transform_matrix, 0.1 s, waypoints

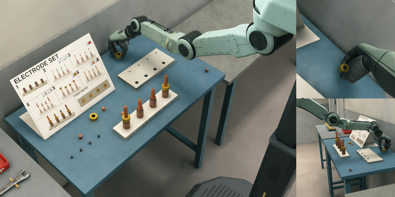R 844 -81 33, 0 0 -100, 99 10 0, 27, tips 20 32 148, 31 79 150, 8 78 150, -13 49 74. Base. Camera -263 1037 1402, 43 -52 -74, -77 -63 0
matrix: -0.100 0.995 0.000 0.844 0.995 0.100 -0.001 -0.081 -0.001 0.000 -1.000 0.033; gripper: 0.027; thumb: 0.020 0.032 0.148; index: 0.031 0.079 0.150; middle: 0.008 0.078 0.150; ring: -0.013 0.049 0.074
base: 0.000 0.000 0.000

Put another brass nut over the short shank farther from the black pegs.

matrix: -0.237 0.972 -0.002 0.810 0.972 0.237 0.004 -0.060 0.004 -0.001 -1.000 0.072; gripper: 0.013; thumb: 0.021 0.049 0.144; index: 0.030 0.070 0.148; middle: 0.008 0.069 0.146; ring: -0.013 0.050 0.070
base: 0.001 0.000 0.000
